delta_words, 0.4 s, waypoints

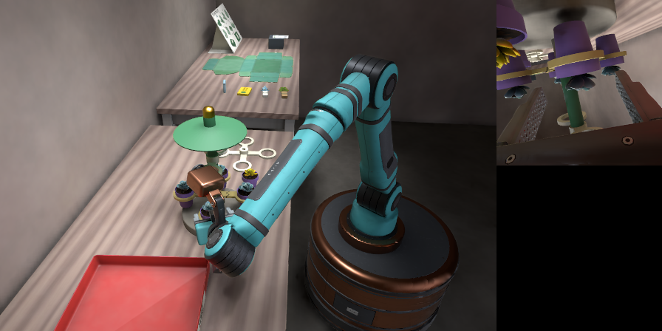R -104 627 694, -26 37 89, -96 1 -28, 77. Base. Camera 747, -1 56 83, 100 1 0

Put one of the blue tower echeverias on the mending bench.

R left 11 down 16 away 37 tipaway 0 B500500500
